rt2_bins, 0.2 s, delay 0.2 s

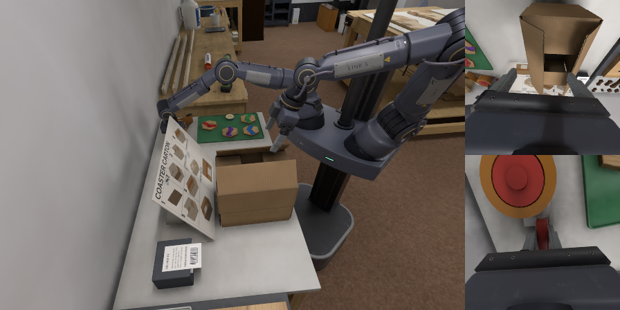R 514 -597 848, -20 -20 -96, -70 71 0, 22. L 439 -53 1125, 25 -23 -94, 66 75 -1, 105. Base. Camera 924 305 1591, -48 -56 -68, -74 68 -3

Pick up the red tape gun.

0 128 128 137 128 128 128 254 128 128 128 128 128 128 11 128 128 128
